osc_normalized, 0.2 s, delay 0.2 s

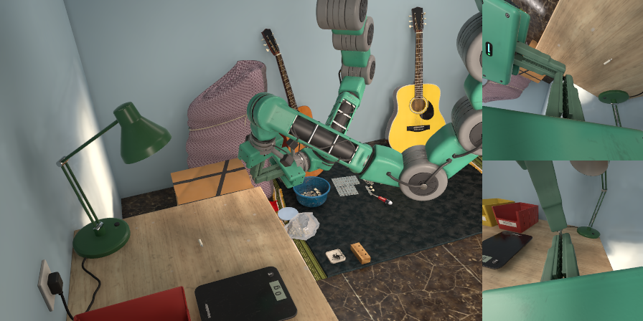R 357 -144 1055, 100 3 1, 2 -93 37, 3. L 350 -137 1070, 2 -37 -93, 97 21 -6, 4. Base. Camera 757 773 1721, -32 -79 -52, -90 43 -9

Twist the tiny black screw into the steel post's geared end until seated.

[0.000, 0.000, 0.000, 0.000, 0.000, 0.000, 0.99, 0.000, 0.000, 0.000, 0.016, -0.248, -0.617, 1.00, 0.000, 0.000, 0.000]
